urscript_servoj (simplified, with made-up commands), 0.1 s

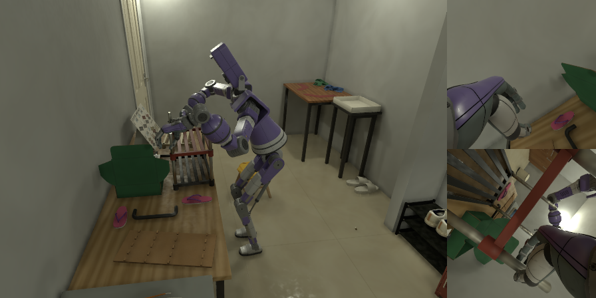R joints 117 66 -115 112 36 27 -52, 532 -104 291, 87 50 -1, -50 87 -6, 17, tips 11 28 125, 20 61 126, 0 60 125, -13 59 121. L joints 68 62 16 84 63 -87 -13, 520 546 422, 34 0 -94, -94 0 -34, 30, tips 15 -24 124, 21 -69 125, 4 -70 125, -13 -70 121. Torso joints 430. Base. Camera 402 1719 955, -11 -89 -43, -99 13 -1
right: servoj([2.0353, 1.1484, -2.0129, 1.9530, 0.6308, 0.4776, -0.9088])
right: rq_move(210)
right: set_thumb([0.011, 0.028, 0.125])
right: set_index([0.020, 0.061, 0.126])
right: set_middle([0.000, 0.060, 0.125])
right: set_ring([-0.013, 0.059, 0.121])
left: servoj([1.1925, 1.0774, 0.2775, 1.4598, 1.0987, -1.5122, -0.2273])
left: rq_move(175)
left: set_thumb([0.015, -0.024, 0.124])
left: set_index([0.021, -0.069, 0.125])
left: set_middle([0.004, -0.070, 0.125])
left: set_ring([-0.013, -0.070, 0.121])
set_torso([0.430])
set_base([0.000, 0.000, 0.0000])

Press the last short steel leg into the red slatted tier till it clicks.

right: servoj([2.0375, 1.1485, -2.0123, 1.9543, 0.6302, 0.4750, -0.9071])
right: rq_move(205)
right: set_thumb([0.010, 0.029, 0.125])
right: set_index([0.020, 0.062, 0.126])
right: set_middle([-0.001, 0.063, 0.125])
right: set_ring([-0.013, 0.061, 0.121])
left: set_middle([0.003, -0.070, 0.125])
